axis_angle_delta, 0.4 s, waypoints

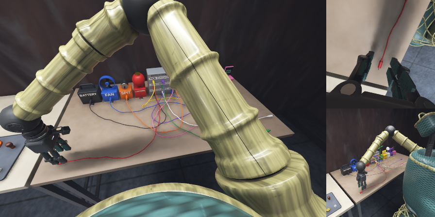R 476 348 66, 0 4 -100, -100 1 0, 45. Base. Head -13 44. Camera 130 -18 589, 70 -16 -70, -22 -98 0

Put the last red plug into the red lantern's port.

position: -0.6 -0.1 -4.9; rotation: -0.06 0.04 -1.00 0.5; gripper: 2.4
